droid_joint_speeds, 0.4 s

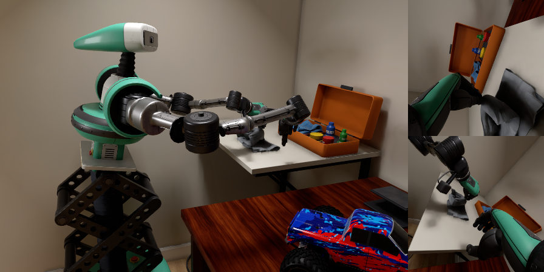R joints 93 69 -75 81 134 -63 -61, 584 -293 116, 15 31 -94, 42 84 34, 44, tips 15 17 125, 21 77 126, 4 76 125, -12 77 121, -27 79 109. L joints 82 -3 -70 76 2 -98 37, 626 -58 91, 35 53 -77, -93 25 -25, 0, tips 14 -43 125, 22 -55 127, 4 -48 126, -12 -47 122, -28 -49 109. Torso joints 189. Base. Camera -102 -1298 498, 33 89 -31, 94 -35 1

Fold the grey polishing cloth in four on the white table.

[0.00, 0.00, 0.00, 0.00, 0.00, 0.00, 0.00, 0.54, 0.000, 0.000, 0.000, 0.000, 0.000, 0.000, 0.000, 0.000, 0.000, 0.000, 0.000, 0.000, 0.000, 0.000, 0.000, 0.23, -0.32, -0.60, -0.50, 0.27, 0.23, 0.15, 1.00, 0.000, 0.000, 0.000, 0.000, 0.000, 0.000, 0.000, 0.000, 0.000, 0.000, 0.000, 0.000, 0.000, 0.000, 0.000, -0.001, 0.000, 0.000, 0.000]
